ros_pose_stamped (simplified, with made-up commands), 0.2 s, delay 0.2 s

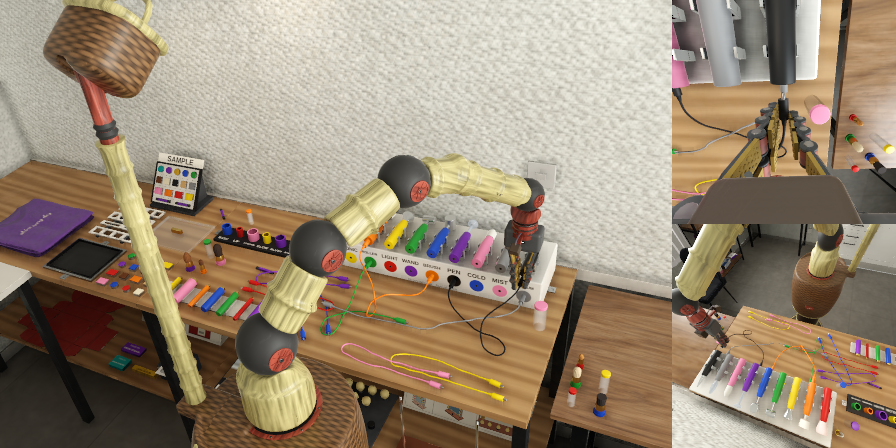R 681 -358 137, 1 1 -100, 2 -100 -1, 12. Base. Camera -702 -670 1319, 70 44 -57, 46 -88 -11
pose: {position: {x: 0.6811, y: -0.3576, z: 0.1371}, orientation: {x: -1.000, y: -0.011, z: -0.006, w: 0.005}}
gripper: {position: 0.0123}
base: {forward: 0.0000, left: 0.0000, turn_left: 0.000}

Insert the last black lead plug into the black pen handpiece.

pose: {position: {x: 0.6854, y: -0.3581, z: 0.1394}, orientation: {x: -1.000, y: -0.011, z: -0.006, w: 0.005}}
gripper: {position: 0.0000}
